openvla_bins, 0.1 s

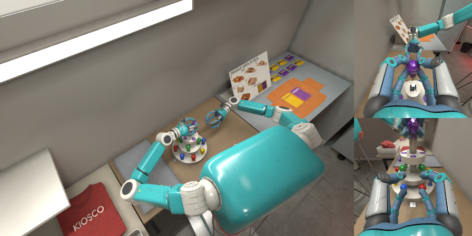R 206 30 1237, -78 59 -21, -31 -7 95, 44, tips 0 -29 123, 29 0 123, 0 29 123, -29 0 123. L 100 34 1118, 78 -35 51, 53 -6 -85, 24, tips 0 18 123, 18 0 123, 0 -19 122, -19 0 122. Base. Camera 1163, -3 -62 -79

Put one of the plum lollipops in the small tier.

128 128 128 128 128 128 89 128 128 128 128 128 128 128 128 128 128 128 128 128 130 130 128 128 128 19 128 128 128 128 128 128 128 128 128 128 128 128 128 128 128
